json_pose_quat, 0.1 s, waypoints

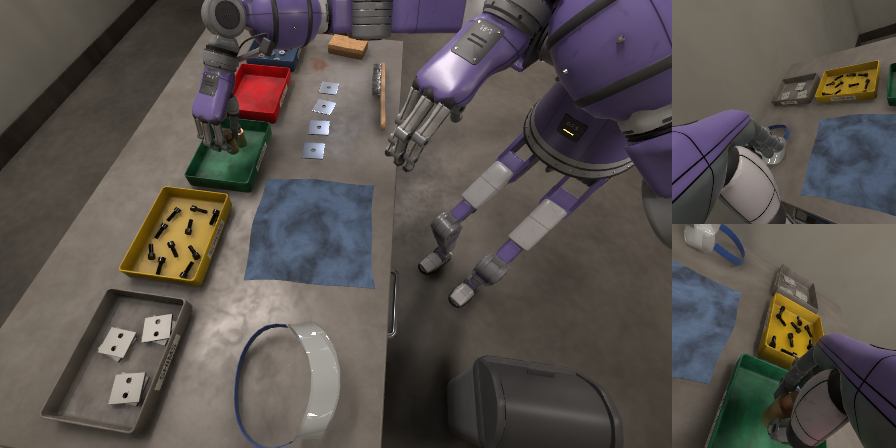R 669 -410 630, 0 2 -100, 86 51 0, 17, tips 15 32 124, 22 65 125, 4 64 125, -12 60 122. L 498 -65 815, 0 0 -100, -100 0 0, 96, tips 15 12 123, 21 -106 124, 4 -106 125, -13 -107 122. Camera 792 118 1106, -32 -41 -85, -80 60 1
{"right": {"position": [0.669, -0.410, 0.630], "rotation": [0.006, -0.495, -0.869, -0.006], "gripper": 0.017, "thumb": [0.015, 0.032, 0.124], "index": [0.022, 0.065, 0.125], "middle": [0.004, 0.064, 0.125], "ring": [-0.012, 0.060, 0.122]}, "left": {"position": [0.498, -0.065, 0.815], "rotation": [0.000, -0.707, 0.707, 0.000], "gripper": 0.096, "thumb": [0.015, 0.012, 0.123], "index": [0.021, -0.106, 0.124], "middle": [0.004, -0.106, 0.125], "ring": [-0.013, -0.107, 0.122]}}

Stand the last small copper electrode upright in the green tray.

{"right": {"position": [0.680, -0.412, 0.617], "rotation": [-0.001, -0.500, -0.866, 0.001], "gripper": 0.003, "thumb": [0.017, 0.045, 0.120], "index": [0.021, 0.055, 0.122], "middle": [0.004, 0.060, 0.124]}}
